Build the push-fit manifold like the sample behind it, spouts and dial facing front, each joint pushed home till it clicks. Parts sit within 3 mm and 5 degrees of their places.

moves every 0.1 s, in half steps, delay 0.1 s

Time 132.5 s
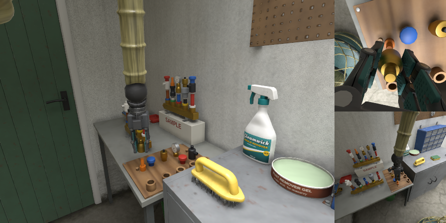C516 R469581415500600500600500503033e475411373

R478436580e504488483
R480436579e503490490
R480438579e499494494
R479440584e494498501
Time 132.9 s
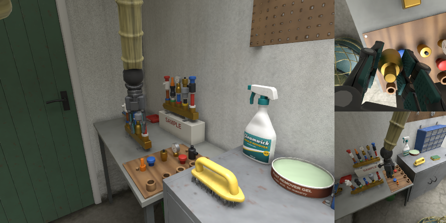C516 R464567432500600500600500502033e476408369

R477446584e491506509
R476456590e487514522
R474470594e484524534
R475476596e481530541
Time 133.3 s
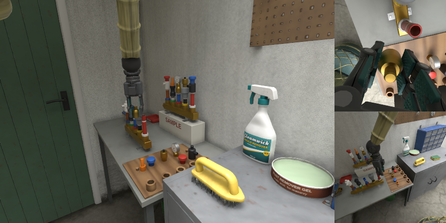C516 R459555451500600499600500502033e474409371

R473476598e478534543
R473478598e476538544
R475486596e474544548
R476512590e473556554
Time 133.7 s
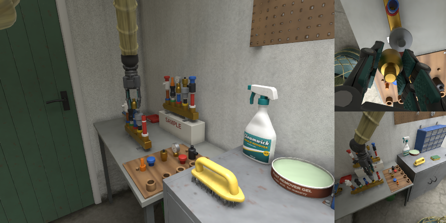C516 R453550472500600499600500503033e470417381

R478540580e475564556
R487554552e484558545
R494548527e492540529
R497528506e496520515
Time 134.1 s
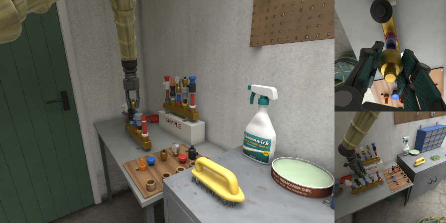C516 R449557489500600499600500503033e465430392

Re499504504
R500498498
hold
R500502500
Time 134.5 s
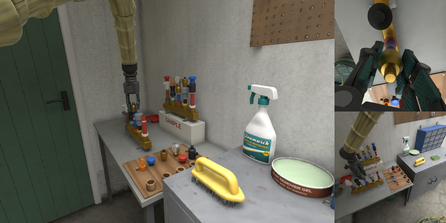C516 R448560490500600500600500503033e464432394

R500512500
R500522500
R502526498
R502526498
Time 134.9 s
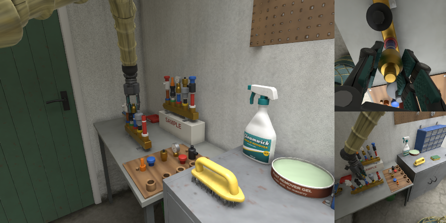C516 R448563490500600500600500503033e464434395

R500526500
R498530500
R498538500
R500542500
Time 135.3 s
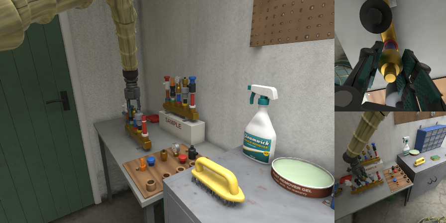C516 R449569490500600500600500502033e464437397

R500540500
R500542500
hold
hold
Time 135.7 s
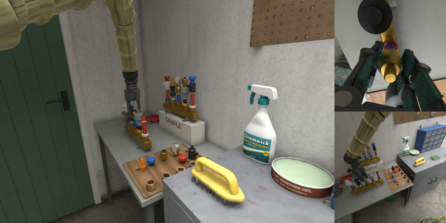C516 R449570490500600500600500502033e464438397

R500520500
R500500500
R500496500
hold
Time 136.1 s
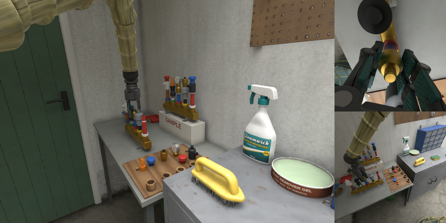C516 R449570490500600500600500502033e464437397

hold
R498496500500500498510
hold
hold
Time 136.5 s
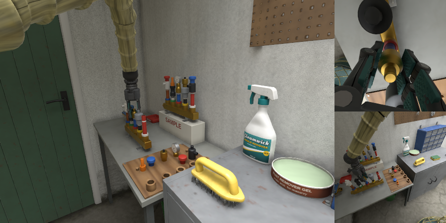C516 R449570490500600500600500502038e463437397

hold
R500488500
R500466500e511484488
R505438495e517466476
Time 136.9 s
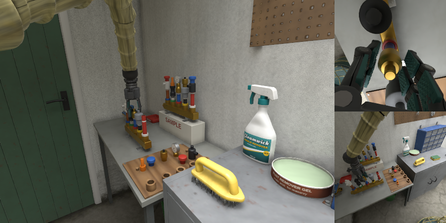C516 R449568490500600500600500502043e463436397

R518416485500498500500e519450463
R536418471500494502500e530446454
R560442452498488502500e549452447
R579476441498484500500e564468449
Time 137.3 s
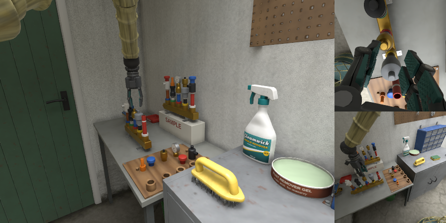C516 R454551485500600501600500506043e468427389

R585508438498482500500e569486454
R585526438500480500503e569498458
R585532438500478500500e569504460
R581534439500478500500e568508463
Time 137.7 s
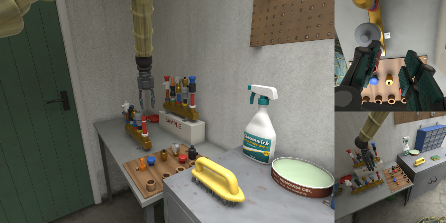C516 R473553472500600501598500520046e482422379

R581542439498478498500e566514465
R579548441498478498500
R577552443498478500500
R573554444500478500500
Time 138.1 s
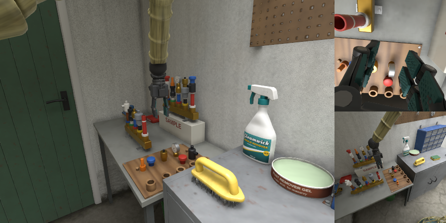C516 R488561461500600500594500534046e497425371

R573554444500478500500
R573554444500480500500
R575554444500482500500e558534464
R575554444500484498500e556536464
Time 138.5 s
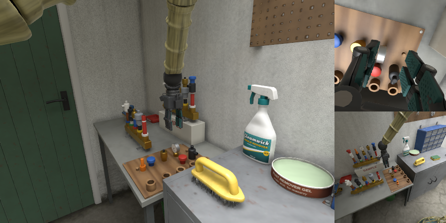C516 R507575448500600500586500551046e510431364

R573554444500484498500
R564546451500488500500
R551536461500492500500
R531522476
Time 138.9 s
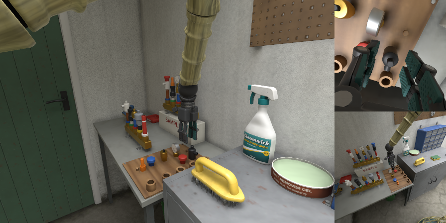C516 R522586436499600500581500559046e521439356

R511510488500498498500
R500500498
hold
hold
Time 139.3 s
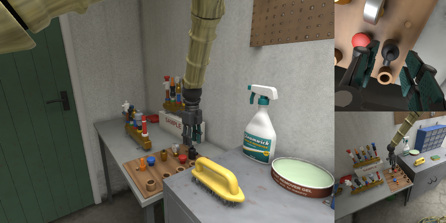C516 R525588434500600500580500561046e524441354

hold
R500516500
R498532500500502500500
R498548500
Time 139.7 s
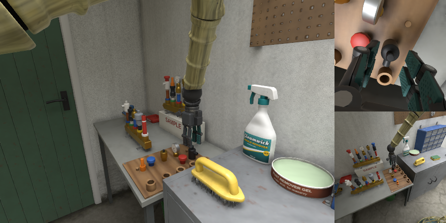C516 R525590434500600500580500560046e524441355

R500554500
R500546500
R500534500
R498516498
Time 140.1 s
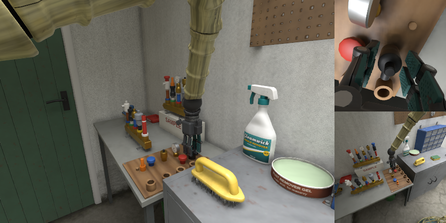C516 R525601434500600500580500560046e523448360

R498504498
hold
R498498500500500500460
R498498500500500500460
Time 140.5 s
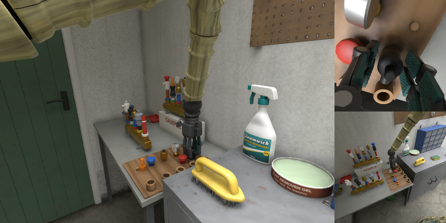C516 R525602434500600500580500560046e523449361

R500498500500500500460
R500500500500500500490
R498500500500500500490
R498498500500500500490
hold
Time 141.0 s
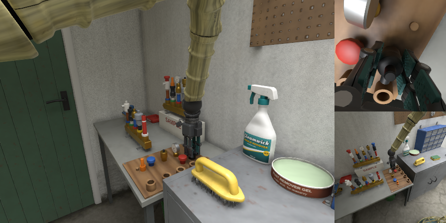C516 R525602434500600500580500560033e523449361

hold
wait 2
R500478500e504490487
R498454500e505472475
R490424503500504500500e496452472
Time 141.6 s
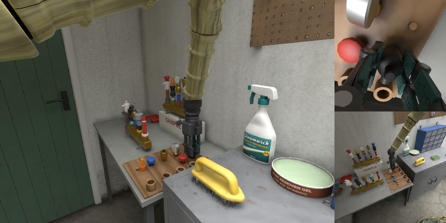C516 R525599435500600500580500560033e524448360

R477408509500510500500e485440478
R455408522498526500500e463434497
R434416531498542500500e442432518
R422420539500556500500e425430530
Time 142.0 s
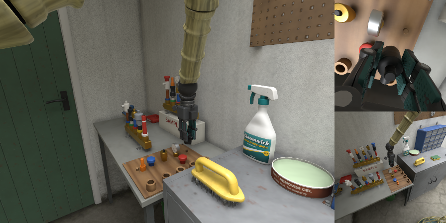C516 R518581437500600500588500548033e520436356

R418422539500564500500e417430531
R418422537500570500500e413434532
R420424537500574500500e407436529
R420424539500578500500e402438525
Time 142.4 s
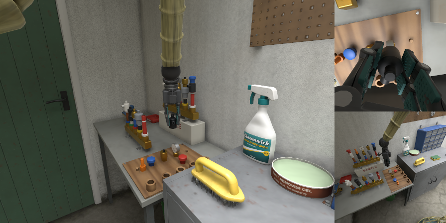C516 R501564445500600500600500500033e502421362

R420426537500578500500
R418428539500578500500
R416440539500576500500
R413472542500570500500
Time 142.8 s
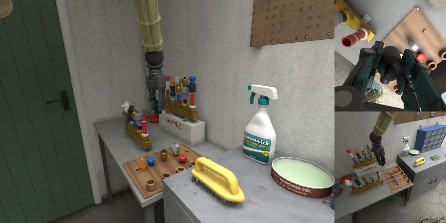C516 R484548453500600500583500445033e479408367

R417506541500562502500
R434526533500544502500
R457526522500526500500
R479516509502512500500
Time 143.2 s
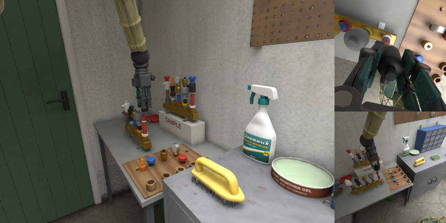C516 R467550461500600499555499416033e459407376

hold
hold
hold
R498512500
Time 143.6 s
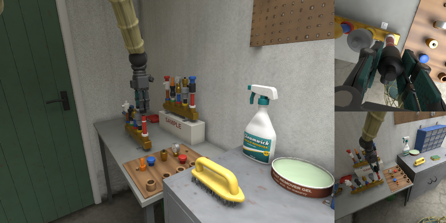C516 R466551462500600500552500415033e456408378

R498524498e512516511
R500530498e512518513
R502528500e506516513
R500528500e502516514
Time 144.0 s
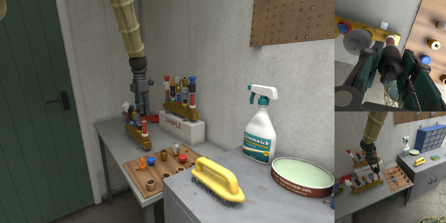C516 R466556462500600500552500415033e457410380

R498530500e502518516
R500538500e502524518
R500542498e503526520
R498540498e502522518
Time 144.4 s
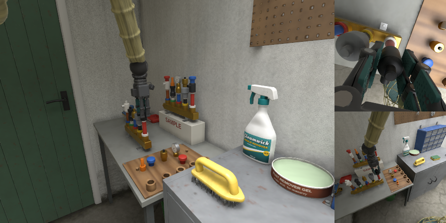C516 R466561462500600500552500415033e458413383

Re502520516
hold
hold
R500516498
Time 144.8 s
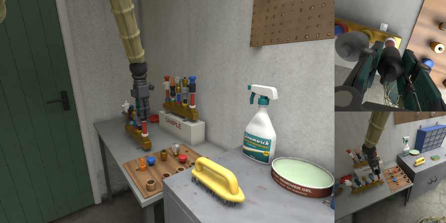C516 R466561462501600501552500415033e458414383

R500498498
R498496500
R498494498
hold
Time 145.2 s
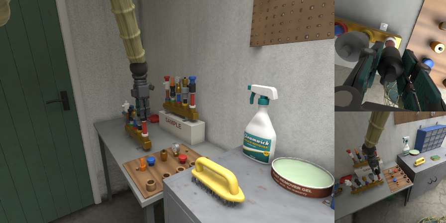C516 R466562462500600501552500415033e458413382

hold
R498494500498500500510
hold
hold
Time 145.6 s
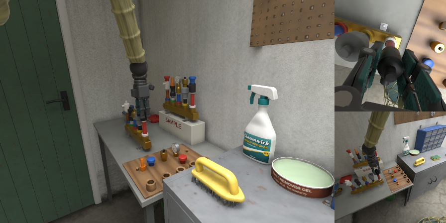C516 R466561462500600501552500415034e457413383

R500500498
R500492500
R500470500
R503442496
